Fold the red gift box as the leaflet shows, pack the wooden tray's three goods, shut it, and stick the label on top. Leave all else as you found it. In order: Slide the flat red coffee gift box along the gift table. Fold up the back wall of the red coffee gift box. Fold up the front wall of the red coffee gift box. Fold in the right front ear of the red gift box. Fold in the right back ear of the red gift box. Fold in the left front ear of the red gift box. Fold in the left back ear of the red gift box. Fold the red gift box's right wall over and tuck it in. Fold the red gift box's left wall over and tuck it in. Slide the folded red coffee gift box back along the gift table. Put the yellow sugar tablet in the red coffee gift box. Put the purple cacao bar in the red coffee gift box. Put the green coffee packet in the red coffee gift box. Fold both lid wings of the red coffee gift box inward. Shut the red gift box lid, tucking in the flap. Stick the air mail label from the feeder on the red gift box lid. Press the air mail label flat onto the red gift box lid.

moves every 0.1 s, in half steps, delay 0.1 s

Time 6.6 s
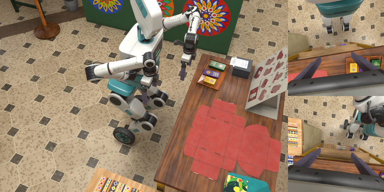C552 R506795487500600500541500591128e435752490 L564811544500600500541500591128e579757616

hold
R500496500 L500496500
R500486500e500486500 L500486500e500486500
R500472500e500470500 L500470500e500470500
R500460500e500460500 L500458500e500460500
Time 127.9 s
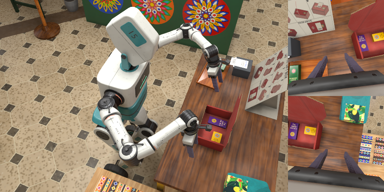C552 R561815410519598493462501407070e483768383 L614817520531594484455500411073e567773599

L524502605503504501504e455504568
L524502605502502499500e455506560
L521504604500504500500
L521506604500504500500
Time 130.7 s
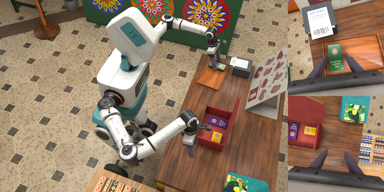C552 R561815410519598493462500407070e483768383 L627842586530594483452500412076e539780630

L500500500500500500497
hold
L500500500500500500497
hold
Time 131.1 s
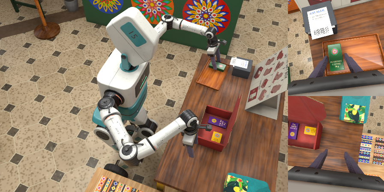C552 R561815410519598493462500407070e483768383 L627842586530594483452500412070e539780630

L500498500500500500497
hold
L500500500500500500497
hold
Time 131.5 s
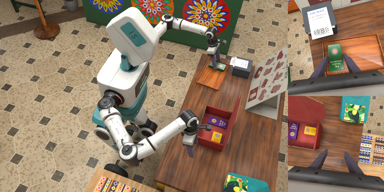C552 R561815410519598493462500407070e483768383 L627841586530594483452500412064e539780630

L500500500500500500497
hold
L500500500500500500497
hold
hold
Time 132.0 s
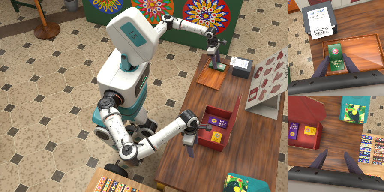C552 R561815410519598493462500407070e483768383 L627841586530594483452500412057e539780630

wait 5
L498472490
L495442476
L492426454500498500500
Re500502500 L487426432e527484482
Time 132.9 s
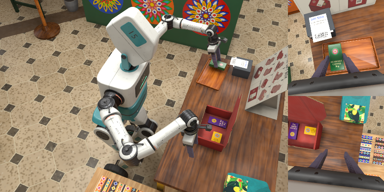C552 R561815410519598493462500407070e483768383 L626833583530594484452500412057e540779630

L483440416500498500500
L482458408500498500500
L481476402500496500500
L481484395500496500500
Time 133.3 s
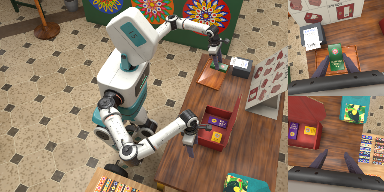C552 R560815410519598493462500407070e483768383 L623821564531594484454500411057e547776625

L480488394500496500500
L478488394498496501500e547484446
L478488394498496501500
L481488395498496501500
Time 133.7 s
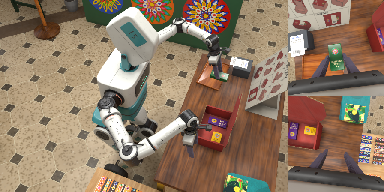C552 R561815410519598493462500407070e483769383 L618819540531594485457500410057e558774614

L481492395500496500500
L480494394
L478498394497498499500
L478502394
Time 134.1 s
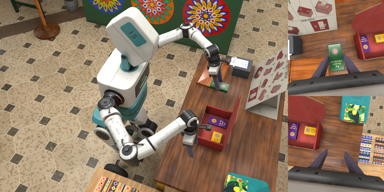C552 R561815410519598493462500407070e483769383 L613817516531594486459500409057e568772597

L478506394
L480506394500500500500
L480506394
L478506394
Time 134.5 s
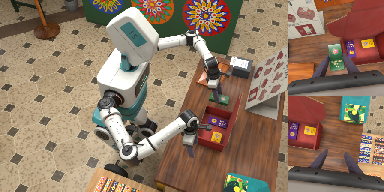C552 R561815410519598493462500407070e483769383 L609818493531594486460500408057e574771577

L479506396499498498500e500490405
L481510402e493490405
L491532432
L503556466
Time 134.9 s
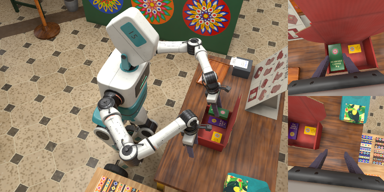C552 R560815410519598493462500407070e483769383 L604821470532594487461500408057e574769555

L511566489
L509564496
L506552498
L502538499
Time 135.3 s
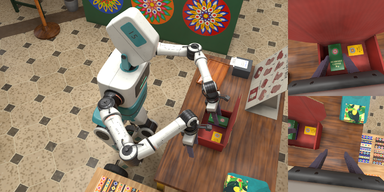C552 R561815410519598493462500407070e483769383 L606835468532594487461500408057e574775551

L500520500
hold
hold
L501500502500500500511
hold
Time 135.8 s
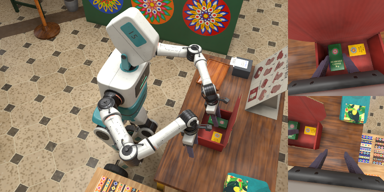C552 R561815410519598493462500407070e483769383 L606839468532594486461500408057e574778551

L500500500
hold
hold
hold
L498496501
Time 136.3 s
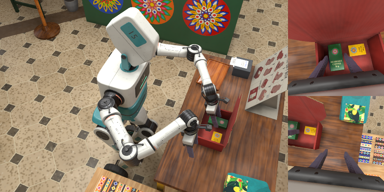C552 R561815410519598493462500407070e483769383 L606839468532594486461500408068e574778551

L498470501
L498440501
L487420505
L478422509
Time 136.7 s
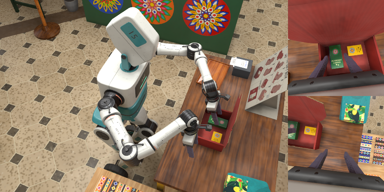C552 R561815410519598493462500407070e483769383 L606830468532594486461500408068e574775551

L483450507
hold
hold
hold
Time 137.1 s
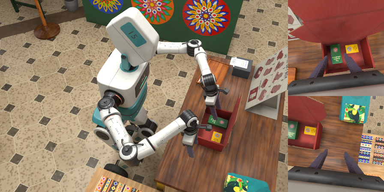C552 R561815410519598493462500407070e483769383 L603821469532594486461500408068e574769552

R521482509521522487503 L498470522500522500500
R543466515540544477511 L499440546501546497500
R550458516549550478500 L505426554500554494500
R550458516553550480520 L512430549501556493500
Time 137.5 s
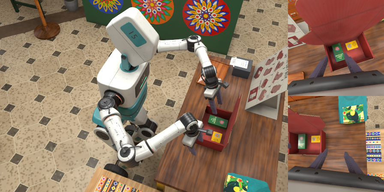C552 R567810412530595507445523420070e481770382 L603812476530593480442501419068e574767560

R550458516556548483500e479508491 L522432543506556493500
R549456514559544486508e482512492 L529434538508556492500
R547456515561542490500 L536436535509558490500
R547456515562540494500 L545444531511558489500
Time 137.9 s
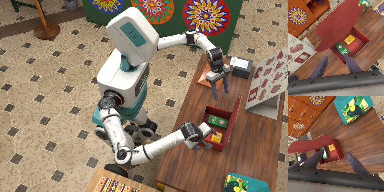C552 R578800416547582533427557462098e478772380 L608797485525592471413508451068e574763571

R547454515564536497500 L554456525512560488500
R547454515565532501500 L559468517514560488500
R547454515569528504500 L565484510516560487500
R547452513570524506500 L562496505517556489500
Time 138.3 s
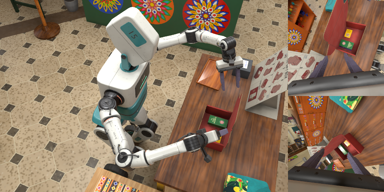C552 R588790419559560554424563514098e478777380 L620788490519593470402518496068e573759569

R546452511569520510500 L539502501512534493500
R541454511565516510500 L513500501505512496500
R523472508541510505500 L503500501
R508490503
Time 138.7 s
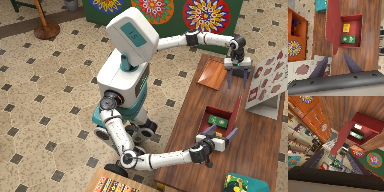C552 R597780422565533569425540552098e483783382 L627788490516595472404522518068e572757560

R500498500
hold
hold
hold
R513506516 L507528495
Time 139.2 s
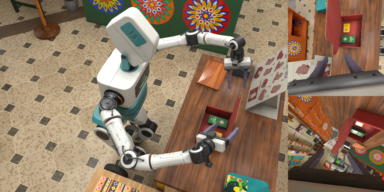C552 R598779422565531569425540553098e483784382 L627788490517595473404522518068e572757561

R526512532 L513554490
R533518538501500502500 L514558488
R532516536 L509550485
R532516535 L507546484
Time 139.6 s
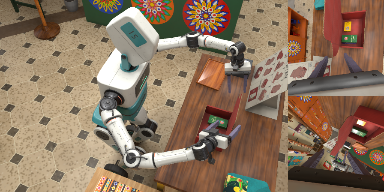C552 R602782428565532569425539553098e487784384 L629797489516595473404522518068e573761561

R530514531500500500460 L507544486500500500470
R515510522500498500460 L502528495
R498504510500496500460 L496508500500500500460
R483502507500492500500 L489500505500500500460
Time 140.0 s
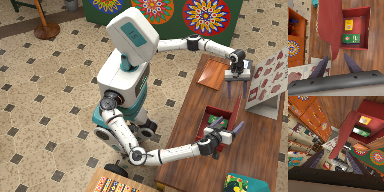C552 R608785434565532570424539553098e493785387 L630806486516595473404522518067e574765560

R479502507499488498460 L485502506500500500460
R476504510500484500460 L483504507500500500473
R471504514500482500460 L479504507
R470506512500482500460 L482502508
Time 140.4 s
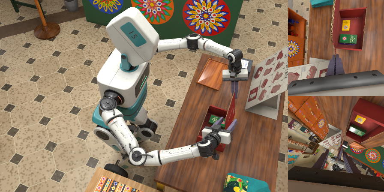C552 R604785436558531575420539546058e493786388 L627806487516595473404522518002e574766563

R474504511500484500460 L483502507
R483502507500490500480 L489502505
L496500502
hold
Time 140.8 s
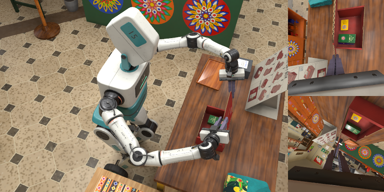C552 R599786438550531581416539537017e493787388 L624807489517595473404522518002e574767567

hold
hold
hold
R496506502490500476500
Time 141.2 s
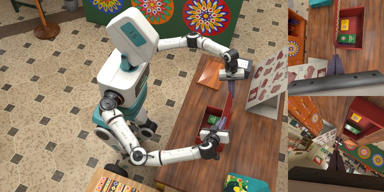C552 R598786438549532581416539536001e493787388 L624807488517595472404523518002e575767567

R491510504480500452500
R491512504477502445500
R491514504477502445500
R494514502474500443500
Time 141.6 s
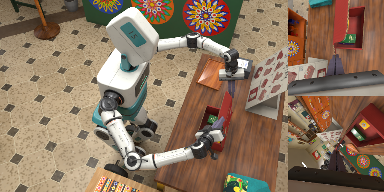C552 R597787439559525577434569529001e486792385 L624807489517595473404523518002e574767567

R496516502474500443500
R496516502476502443500
R496516502476502443500
R498516501475502445500
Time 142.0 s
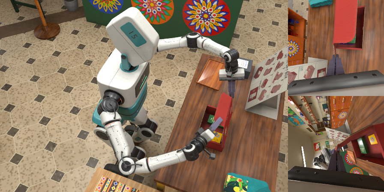C552 R595790440566511574470594513001e479803385 L624807489517595473404522518002e575767567

R500516500475502445500
R502514499476502443500
R502514499477502445500
R504510498480502452500
